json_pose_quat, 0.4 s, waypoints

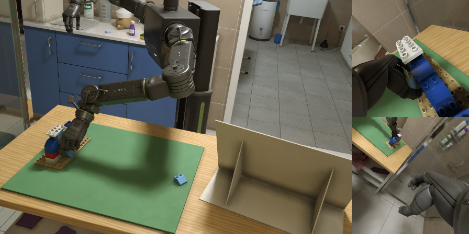R 439 -242 267, 0 0 -100, 61 79 0, 53, tips 13 6 104, 20 72 106, 6 72 105, -8 34 55, -18 33 50. L 540 429 41, 16 -13 -98, -60 -80 0, 35, tips 13 -6 104, 12 -72 105, 5 -36 61, -8 -34 52, -18 -33 48. Base. Camera 607 1487 742, -35 -81 -47, -93 34 9
{"right": {"position": [0.439, -0.242, 0.267], "rotation": [0.001, 0.320, 0.947, -0.001], "gripper": 0.053, "thumb": [0.013, 0.006, 0.104], "index": [0.020, 0.072, 0.106], "middle": [0.006, 0.072, 0.105], "ring": [-0.008, 0.034, 0.055], "little": [-0.018, 0.033, 0.050]}, "left": {"position": [0.540, 0.429, 0.041], "rotation": [0.034, 0.943, -0.316, 0.099], "gripper": 0.035, "thumb": [0.013, -0.006, 0.104], "index": [0.012, -0.072, 0.105], "middle": [0.005, -0.036, 0.061], "ring": [-0.008, -0.034, 0.052], "little": [-0.018, -0.033, 0.048]}, "base": [0.000, 0.000, 0.000]}

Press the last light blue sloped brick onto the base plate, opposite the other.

{"right": {"rotation": [0.003, 0.314, 0.949, 0.000], "index": [0.021, 0.073, 0.105], "little": [-0.017, 0.033, 0.050]}, "left": {"position": [0.493, 0.460, 0.118], "rotation": [0.030, 0.946, -0.309, 0.098], "gripper": 0.036, "thumb": [0.013, -0.005, 0.104], "ring": [-0.008, -0.034, 0.055], "little": [-0.018, -0.033, 0.049]}}
